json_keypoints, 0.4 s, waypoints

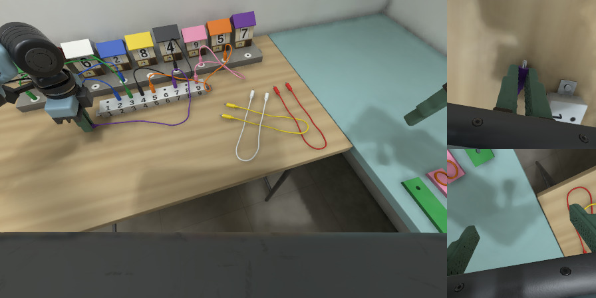R 428 -391 185, 8 1 -100, -7 100 1, 110. L 522 369 32, -5 14 -99, 97 26 -1, 10. Base. Head 0 60. Camera 213 0 442, 50 0 -87, 0 -100 0
{"right": {"points": [418.6, -392.4, 304.5, 432.5, -455.9, 184.4, 422.9, -326.2, 185.2]}, "left": {"points": [527.1, 352.3, 150.4, 536.0, 372.6, 31.6, 507.2, 365.0, 31.8]}, "base": [0.0, 0.0, 0.000], "head": [0.001, 1.052]}

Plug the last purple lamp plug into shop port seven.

{"right": {"points": [418.4, -392.3, 304.6, 432.3, -455.8, 184.6, 422.7, -326.1, 185.3]}, "left": {"points": [510.0, 338.5, 155.4, 510.7, 358.1, 36.6, 492.6, 349.5, 36.8]}, "base": [0.4, 0.2, 0.000], "head": [-0.002, 1.051]}
